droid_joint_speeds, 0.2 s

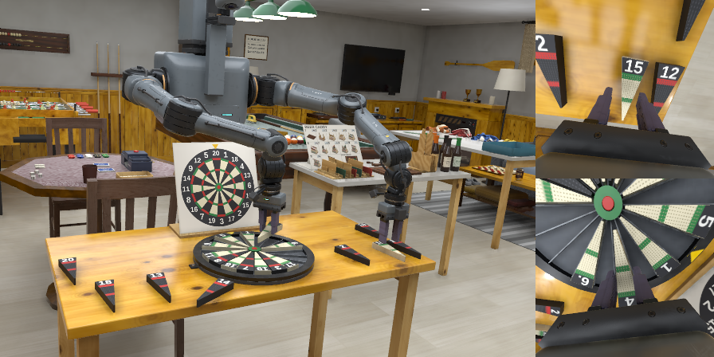R joints 80 -3 -102 81 -74 -5 46, 403 89 68, -4 6 -100, -80 -60 0, 31. L joints 85 42 -115 54 -64 14 104, 575 453 55, 0 0 -100, 3 100 -1, 44. Torso joints 764. Base. Camera 1705 -656 586, -85 48 -23, 47 88 7

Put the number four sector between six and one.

[-0.01, -0.12, 0.01, -0.12, -0.01, -0.01, 0.07, 0.72, -0.03, -0.01, -0.01, -0.14, 0.01, 0.06, -0.04, 0.54, 0.000, 0.000, 0.000, 0.00]
